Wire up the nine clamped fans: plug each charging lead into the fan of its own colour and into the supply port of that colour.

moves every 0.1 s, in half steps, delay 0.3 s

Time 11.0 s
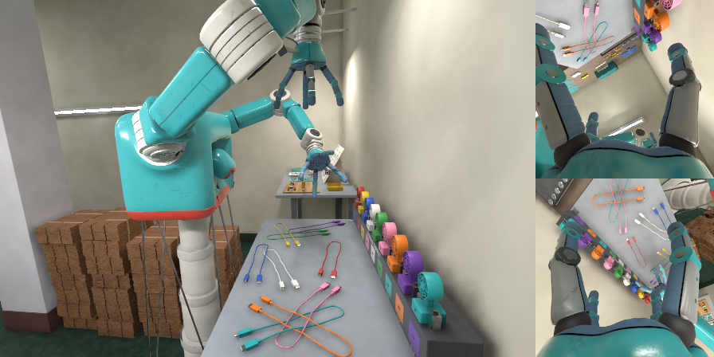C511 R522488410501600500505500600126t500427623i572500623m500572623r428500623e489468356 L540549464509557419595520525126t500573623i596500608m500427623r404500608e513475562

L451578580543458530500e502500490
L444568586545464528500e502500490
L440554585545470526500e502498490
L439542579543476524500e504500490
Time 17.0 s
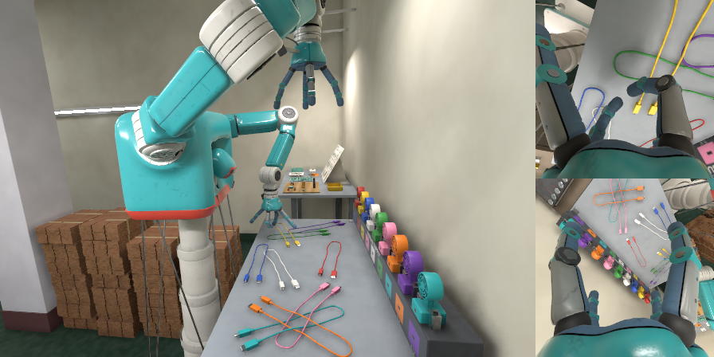C511 R522488410501600500505500600126t500427623i572500623m500572623r428500623e489468356 L497601511500600500541500591013t500513612i596500609m500487611r405500610e519495556

L486552499
L486552499
L490540498
L494528498
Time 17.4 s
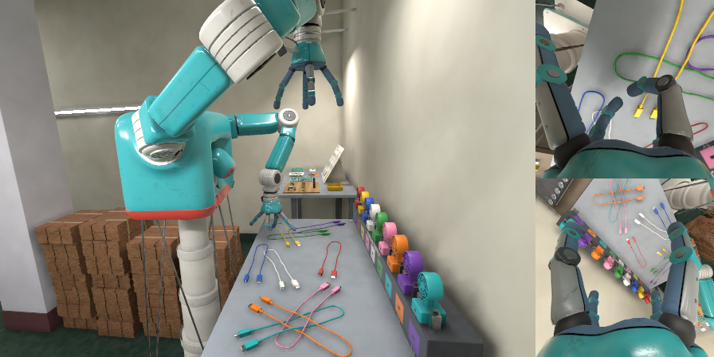C511 R522488410501600500505500600126t500427623i572500623m500572623r428500623e489468356 L496607511500600500541500591013t500513612i596500609m500487611r405500610e520502555

L498516500
L498510500
L498506500
hold
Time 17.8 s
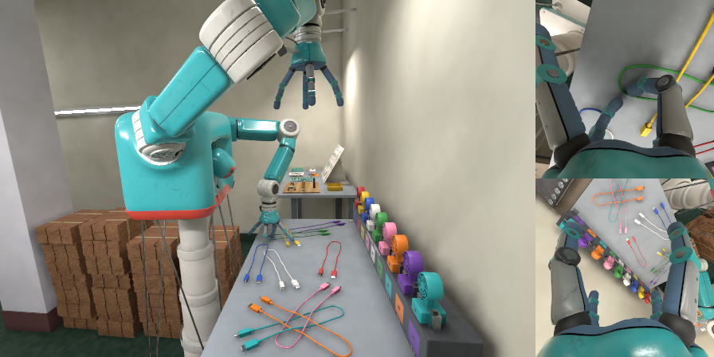C511 R522488410501600500505500600126t500427623i572500623m500572623r428500623e489468356 L495615510500600500541500591013t500513612i596500609m500487611r405500610e519509554

hold
Lt500497501m500503501r498500498
hold
Lt500497501m500503501
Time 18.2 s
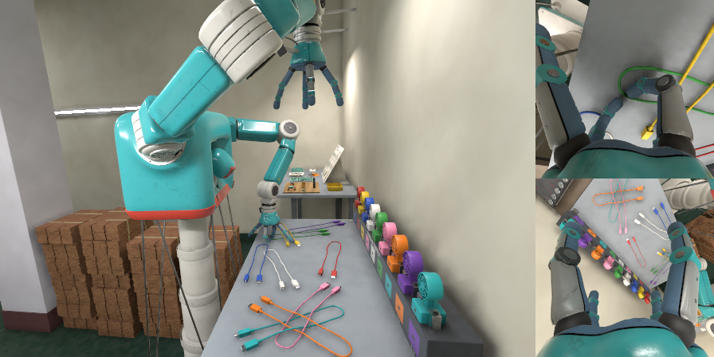C511 R522488410501600500505500600126t500427623i572500623m500572623r428500623e489468356 L494616510500600500541500591012t500513610i596500609m500487610r405500610e519510554

Lt500497501m500503501
Lt500497502m500503502
Lt500497502m500503502
Lt500497502m500503502
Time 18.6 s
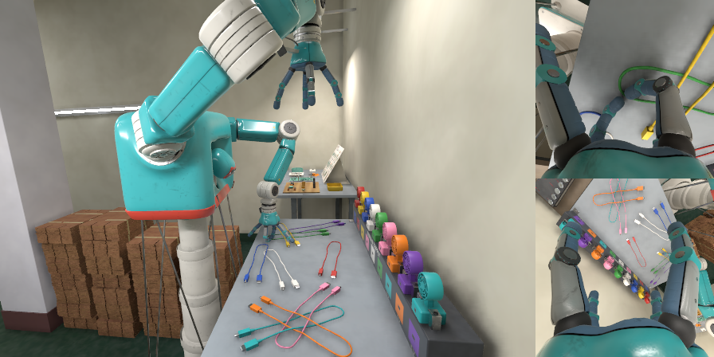C511 R522488410501600500505500600126t500427623i572500623m500572623r428500623e489468356 L494616510500600499541500591005t500509610i596500609m500490610r405500610e519510554

L500504502t500497501m500503501
Lt500496501m500504501
L500506502502500500500t500495497i499500501m500508495r499500499
Lt500486487i496500504m500521480r501500501
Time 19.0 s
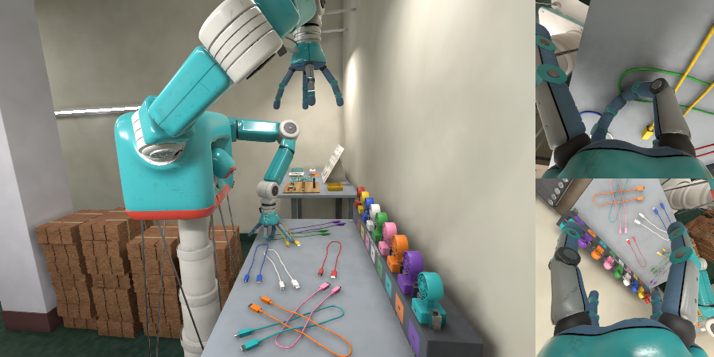C511 R522488410501600500505500600126t500427623i572500623m500572623r428500623e489468356 L494616510500600499541501591000t500505610i596500609m500493610r405500610e519510554

Lt500479477i495500504m500529464r504500503
L500504502t500478475i495500504m500530461r506500504
L500496502t500479476i495500504m500530462r506500505
L500488502i495500504e502488498
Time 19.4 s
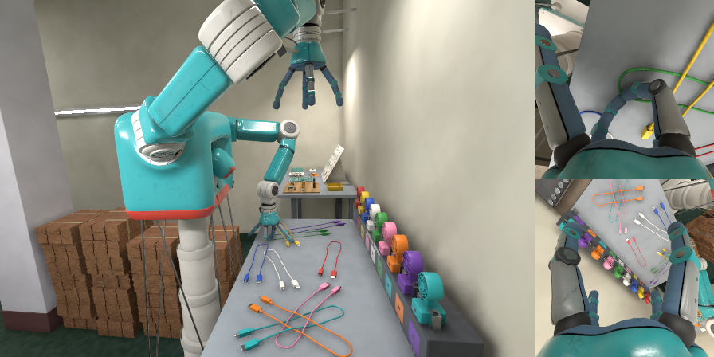C511 R522488410501600500505500600126t500427623i572500623m500572623r428500623e489468356 L494616510500600500542500591000t500504611i595500609m500493611r406500610e519509554

L498478502i494500504r505500504e502480496
L502470500i494500504m500530461r505500504
L516456501t500479475i495500503
L530444503i495500503r503500502
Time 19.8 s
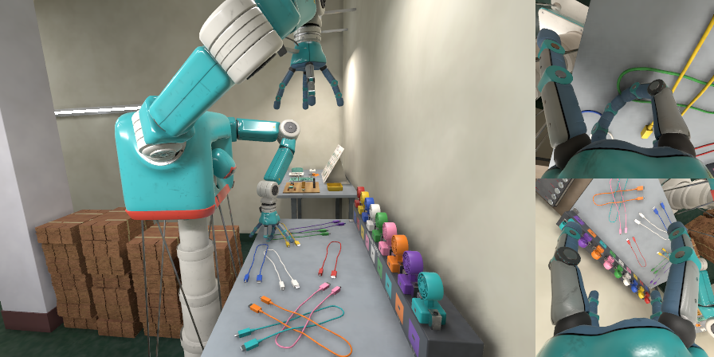C511 R522488410501600500505500600126t500427623i572500623m500572623r428500623e489468356 L495614510500600500541500591000t500503611i589500615m500493611r411500614e520507553

L538430504
L544422504i496500502
L544418504
L542418506i498500501
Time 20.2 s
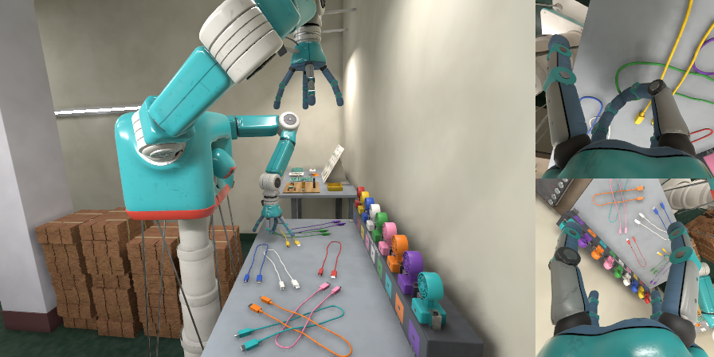C511 R522488410501600500505500600126t500427623i572500623m500572623r428500623e489468356 L498606511500600500541500591000t500503611i583500618m500494611r415500617e520499554

L538416506i497500501
L532414507498500500500e467424521
L526412507
L524410507i498500501
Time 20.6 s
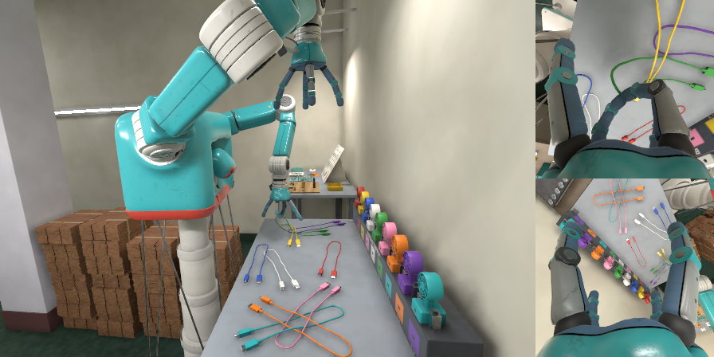C511 R522488410501600500505500600126t500427623i572500623m500572623r428500623e489468356 L508590512500600500541500591000t500503611i579500620m500494611r417500619e516480557

L518408505
L514410505
L510408506
L506408504e459460528
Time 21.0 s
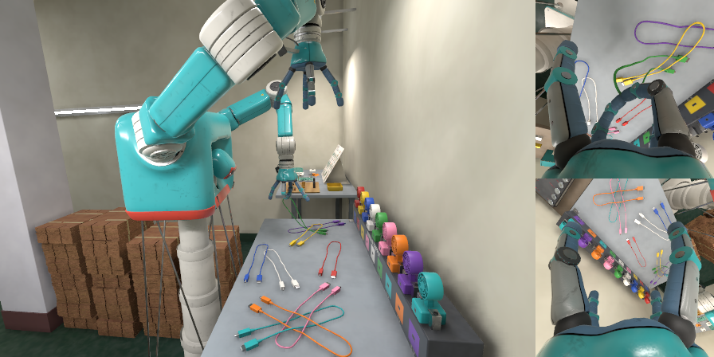C511 R522488410501600500505500600126t500427623i572500623m500572623r428500623e489468356 L514571513500600500541500591000t500503611i576500621m500494611r417500619e508465564

L504408504e457462524
L502406504e459466522
L500406502e461472522
L500410502e465476518
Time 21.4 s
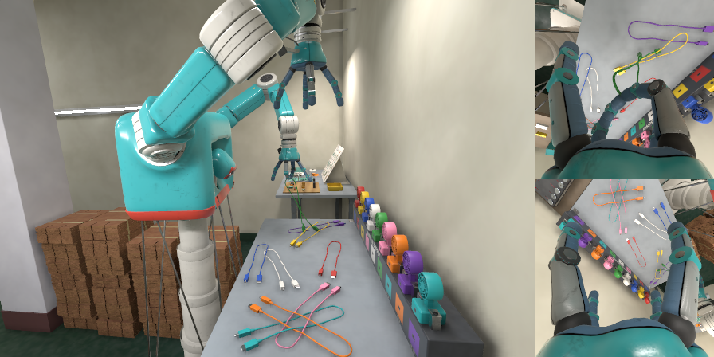C511 R522488410501600500505500600126t500427623i572500623m500572623r428500623e489468356 L517551515500600500542500591000t500503611i575500622m500494611r417500619e499456571

L500424502e471482513
L500438502e478484509
L500464502
hold
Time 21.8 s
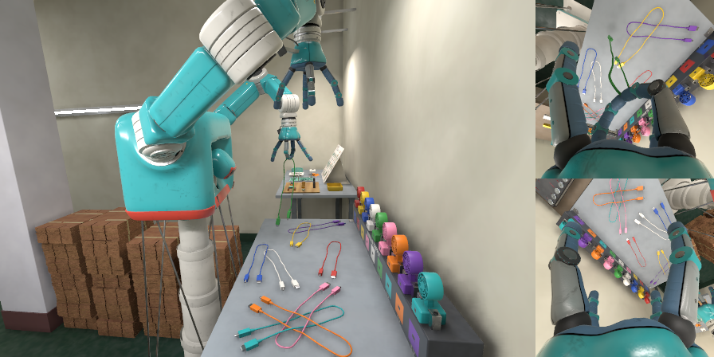C511 R522488410501600500505500600126t500427623i572500623m500572623r428500623e489468356 L518530515500600500541500591000t500503611i575500622m500494611r417500619e489448577

hold
hold
hold
hold
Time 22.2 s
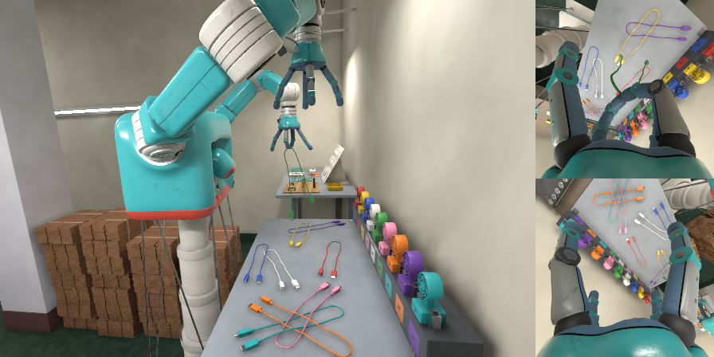C511 R522488410501600500505500600126t500427623i572500623m500572623r428500623e489468356 L518524516500600500541500591000t500503611i575500622m500494611r417500619e487447577

hold
hold
hold
hold
